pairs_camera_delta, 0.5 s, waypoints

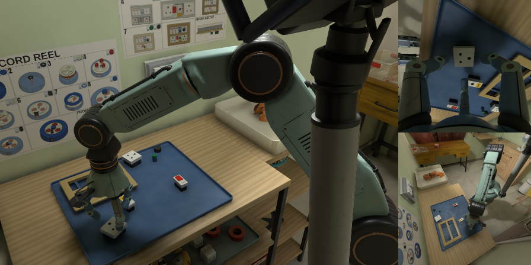R -208 200 811, -1 85 52, -51 -45 73, 63, tips 0 -40 147, 34 20 147, -34 19 146. Base. Camera 663, 1 -85 -53

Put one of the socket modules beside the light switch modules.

position x=+0 y=+19 z=+10 rotation rx=-0.4 ry=-0.6 rz=+0.0 grip=+1 thumb thumb_x=+0 thumb_y=+0 thumb_z=+0 index index_x=+0 index_y=+0 index_z=+0 middle middle_x=+0 middle_y=+0 middle_z=+0
